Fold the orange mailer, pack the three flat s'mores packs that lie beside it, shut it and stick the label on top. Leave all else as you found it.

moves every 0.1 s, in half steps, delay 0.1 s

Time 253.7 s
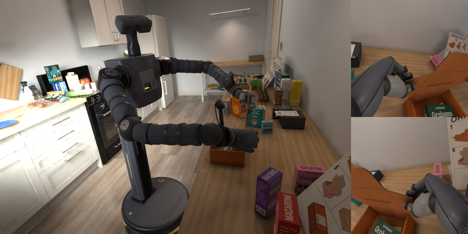C522 R563593410527554579594501467000t516539623i522551625m504551624r488551621l472549609e455575413 L587592479471553420406499534000t515459624i522447625m505447625r488447621l473449609e557553601

R493500501499516502500 L491500500502486501500
R487498505499528502500i498485493 L486500502502472501500
R483500508500534500500 L482498505500464500500e484556501
R483502508501538498500 L483500503498462499500e488546492
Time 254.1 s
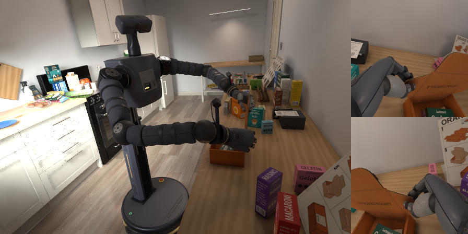C522 R562593410535555576590502456000t515539623i517551625m505551625r488551621l473549609e449577411 L586592479479554418403498524000t515459624i522447625m505447625r488447621l473449609e555559602

R485502509500538500500 L484500501498462499500
R484502510500536500500 L482500501500462500500
R485502513500536500500 L483500499500462500500
R486502516502536501500 L482500496500462500500
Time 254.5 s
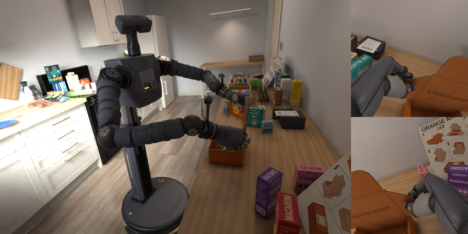C522 R560593412555555563575500434000t515539623i517551625m505551625r488552621l473549609e436579408 L584592479503553415400499496000t515459624i522447625m505446625r488446622l473449609e553568599

R488504517502536501500 L480500495500464500500
R491504516500538500500 L478500494500464500500e501526441
R492504516500538500500t502523490i502485493r500497499 L479500493500464500500
R492504516502536501500 L483500490500464500500
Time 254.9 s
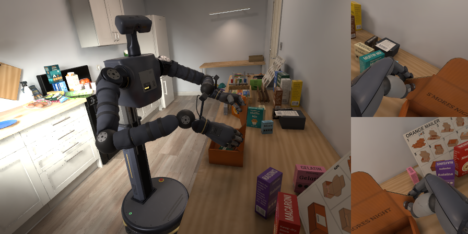C522 R557593414572555543552499414000t515539623i517551625m505551625r488551621l473549609e431585411 L580592479529553420406500466000t515459624i522447625m505446625r488445622l473449609e553575589

R494502517503536499500i500486494m500493496 L483502488500464500500
R495502520501536498500t501524489i494490495r501496498 L482502487500466500500
R495500520500536500500e529538542 L480500486500468500500
R494502517500534500500i496488494r501495498e531530538 L480502486500472500500t503480492i498511496m500507497r500504498e474534433
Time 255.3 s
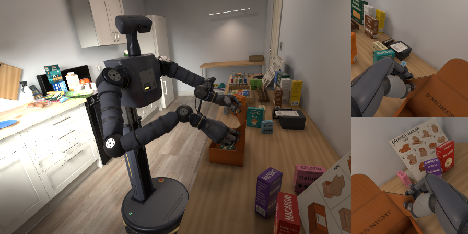C522 R556593417581554523528499404000t515539623i523551625m504552625r487552622l473549609e434595420 L577592478549553431418500442000t515459624i522447625m505446625r488446622l473449609e551581574

R498502510500522500500 L478504486500484500500t501493498i499504499m500502499r500501499e469540453
R500502504502510501500 L474506484t500501500i500499500m500499500r500499500l500499500e469538472
Rt504523490i501486494 L471506482501504503500t500502500i501498500m500498500r500497501l500497500e472534485
L469508481502510501500t500499500i500501499m500501500r500499501l500499500e472532489
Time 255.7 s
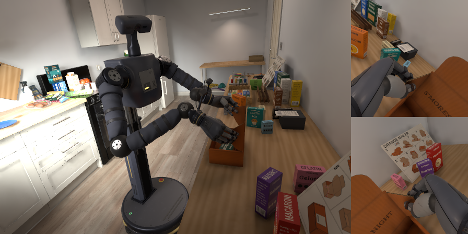C522 R555593418583554512515499401000t514539623i518551625m504552625r487553622l473549609e437599425 L573592476556552436425500434001t515460624i522444626m504445626r488446621l473448609e546588564

L472508479502512501500t500501500i500502499m500500499r500499500l500499500e473530492
Ri495489495r501494497 L477506474502514501500t500503500i500500499m500497500r500496500l500497500e474526490
R501498503 L478504470500516500500t499513499i500491498m500485500r500490499l500485500e483516490
L478504470500516500500t499505499i499501498m500496500r500497500l500495500
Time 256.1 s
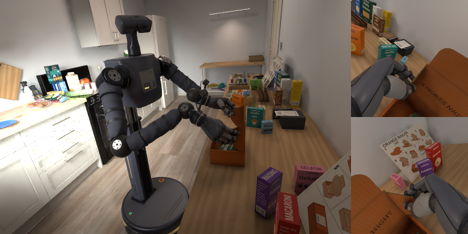C522 R555594418583554512515499401000t515539623i525550625m504552625r487553622l473549609e438599425 L568593472551553432420500439009t516464625i523438627m504443625r488442622l473445609e540595562

Ri496487494 L483504475502514501500t499512499i499495498m500492500r500491500l498488500
L488502479502510501500t500512500i498492498m500491500r500490500l500490500
L493502486t500510501i498490498r500488500l500490500
L498502495500506500500t501502501i498497499m500497500r500496500l501494499
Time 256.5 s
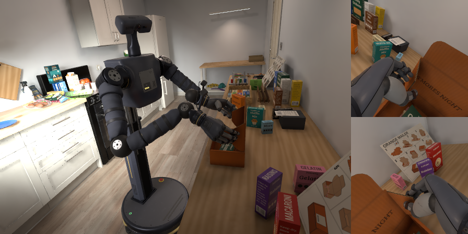C522 R555593418583554512515499401000t514539623i521551625m504552625r487552622l473549609e438599425 L565593468547553429416500445034t515477624i521426625m504430626r488431622l472430610e539596561

L503502512500510500500t500502500i499497499m500497499r500496500l500493499
L509502528502516501500t500502500m500497500r500497500
L514500537502520501500i500498500
L517500539500520500500i500500501m500498500r500498500e520484575
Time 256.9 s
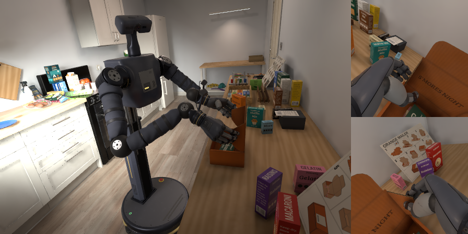C522 R555593418583554512515499401000t514539623i521551625m504552625r487552621l473549609e438599425 L566593471540553426412500452042t515481624i520421623m504425625r488425622l472423609e540595566

L521500540500520500500e521478580
L527498543500520500500i501503502e516474584
Rt505523490i499486493 L535494553500520500500i501503501e512466594
L544490562500518500500t500501500e510456599
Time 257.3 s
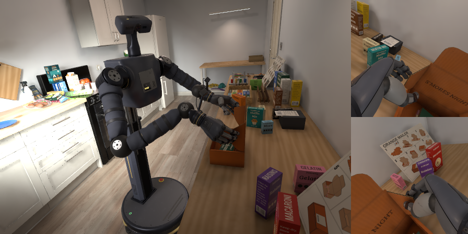C522 R555593418583554512515499401000t514539623i521551625m504552625r487552621l473549609e438599425 L570593480529553420406500466043t515482625i520422625m504424625r487424622l472422609e544591583

L551488556500516500500e507452591
L555490543500514500500i500499500m500499500r500499500l500499500e506454573
L557496524500514500500i500499500
L556498508500512500500t501502500i500498500m500498500r500498500l500498500
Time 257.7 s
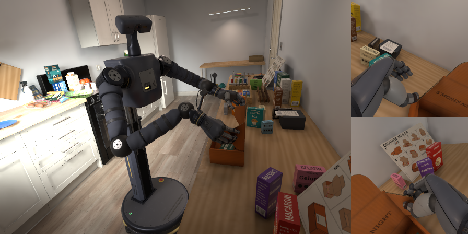C522 R555594419583554512515499401000t516538624i527549624m504551624r487552621l473549609e438599425 L581591491519553418403500477043t514482625i521424625m504424625r487423622l472422609e545582602

L553500496498510499500i500499500
Ri493487493 L544500485498508499500t500503500i500498500m500498500r500498500l500498500
L527498475494502499500
L511498472490498498500r500498500l500498500
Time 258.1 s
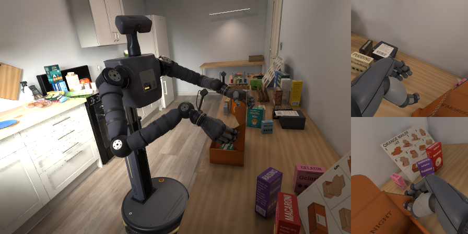C522 R555593419583554512515499401000t515538623i520550624m504551624r487552621l473549609e438599425 L591591489513552416401500484048t515484625i521422625m504422625r487421622l472420609e547578605

Rt505524490i502488495 L501500478492498498500r500499500
L500500487494498499500
hold
hold
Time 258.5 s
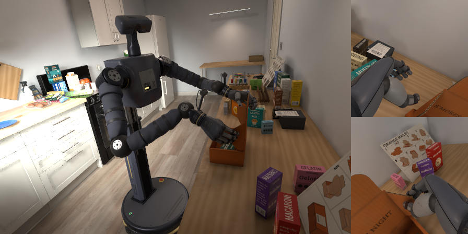C522 R555593418583554512515499401000t516538624i521550625m504551624r487552621l473549609e438599425 L592591485515547413401500483049t515485625i521421625m504421625r487420622l473418609e546581601

hold
hold
L492500490500516500500t500502500i500498500m500498500r500498500l500498500e508482506
L484500477502530501500t500503500i500497500m500497500r500497500
L484500473501536503500l500498500
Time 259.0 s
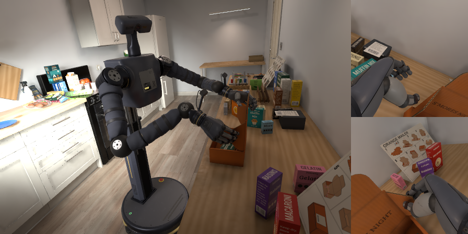C522 R555593418583554512515499401000t516538624i521550625m504551624r487552621l473549609e438599425 L590591483508547412400500490051t515486625i521420625m504420625r487419622l473417609e547580601

L484500473501538503500t500503500i500498500m500498500r500498500l500498500
L485500471500538500500
L484500468500538500500t500502500
L485500467500536500500
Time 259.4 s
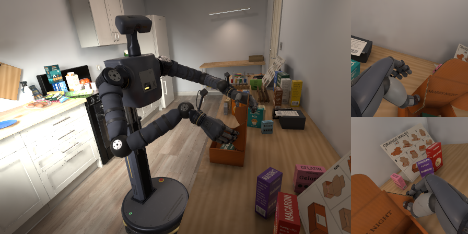C522 R555593418583554512515499401000t516538624i521550625m504551624r487552621l473549609e438599425 L586591477483547414402499518055t515488625i521418625m504418625r487417622l473415609e550573601

Rt503523490i499487494m500492496 L487498466500532500500t501499500r500502500l500502500
L487498466499528502500t501494500i500503500m500502500e529440469
L489498466499524502500t501489499i500505500m500503500r500504500l500504500
L492500470500520500500t502482497i500509499m500505499
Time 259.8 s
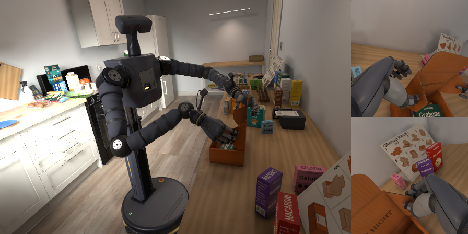C522 R555593418583554512515499401000t516538624i523550625m503551624r487552621l473549609e438599425 L583591471465547419408499538053t514487625i521418625m504418625r487418622l473416609e556562597

L495500473500512500500t502482497i500510499m500506499r500505500l500505500
Rt502524490i496486494m502493496 L497500477t502484497i500510499m500507499
L498500479502496501500t502487497i500510499m500507499r500508500l500508500e500512485
L499500484502492501500r500506500e496528489
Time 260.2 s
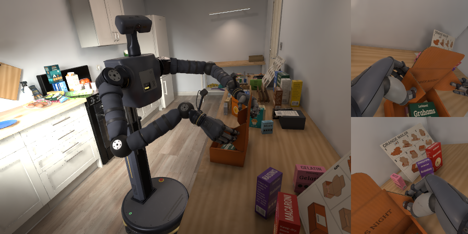C522 R555593418583554512515499401000t516538624i523550625m504551624r488551621l473549609e438599425 L581591465458547422412499547027t515469622i521428625m504426624r487424622l473422609e560554590

L498500486500490500500t501495499m500502500e493534497
L499500488500490500500t501498499i500504499
L501500489500492500500t501492498i500509498m500505500r500505500l500505500
L500500491500494500500t502487496i500511498m500507499
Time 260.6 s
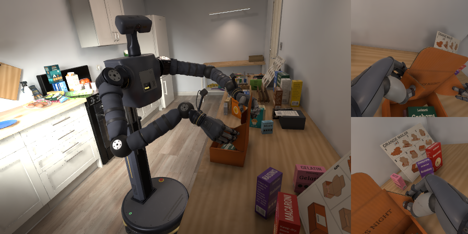C522 R555593418583554512515499401000t516538624i522550625m505551624r488551621l473549609e438599425 L582591462463547420409498541019t515465621i521432624m504429624r487429622l473427609e559559588

L499500493500494500500t502487496i500510498
L498500495t502489496i500509498
L497498497t501489496i500511497m500505499r500504500l500504500
L497498497500498500500r500505500l500505500
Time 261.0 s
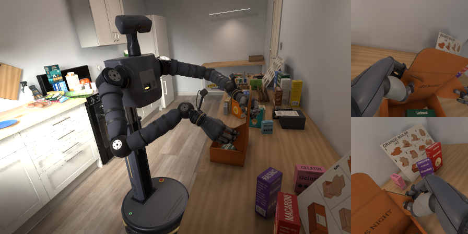C522 R555593418583554512515499401000t516538624i522550625m505551624r488551621l473549609e438599425 L582591461466547419408499538004t516457619i521439623m504436623r487434622l473432609e558563587

Lt501490497i499510497m500505500
L496500498500498500500t501489496i499511497r500503500l500503500
Lm500505499r500503500l500503500
Rt501524489i497485492 Lt501488495i500512496r500504498
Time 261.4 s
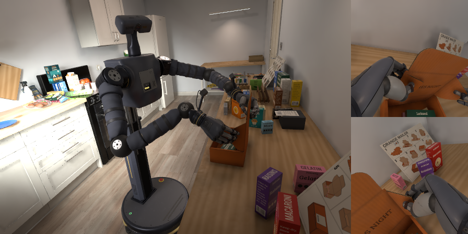C522 R555593418583554512515499401000t516538624i522550625m505551624r488551621l473549609e438599425 L582590461467547418407498536002t515457620i520440624m504439624r487438622l473437609e558564587

L499502497t502487495i500512496m500505498r501505498l500502500
L498502499i500512496m500505498l500502500
Lt502486494m500505498r500502499
L497500501
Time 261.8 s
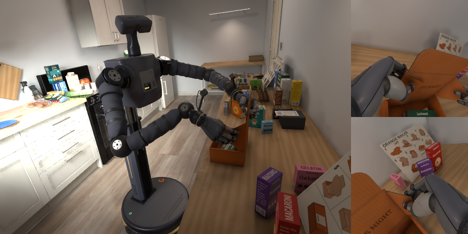C522 R555594418583554512514499401000t517538624i525550625m505550624r488550621l473549609e438599425 L582591461467547418407499536002t515457621i521441624m504440624r488440621l473439609e558564587

Ri494484492
hold
hold
Lt501485494i499512496m501506498
Ri497485493
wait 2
R497502512500498500500t500518493i496487494m500495498r501498499
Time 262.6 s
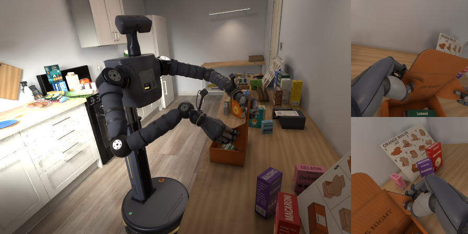C522 R555593418583554512515499401000t516538624i524550625m505550624r488550621l473549609e438599425 L582591461467547418407499537002t515457621i521441624m504440624r487440621l473440609e558564588

R491502524t500507498i498495498m500498499r500499500 Li500513495m500507497
R489502533500496500500t499499500i499501500m500501500r500501500l500501500
R491502533500494500500t498500500i498500500m500501500
R495500531501490498500t498499499i499500499m500503500r500503500l500502500
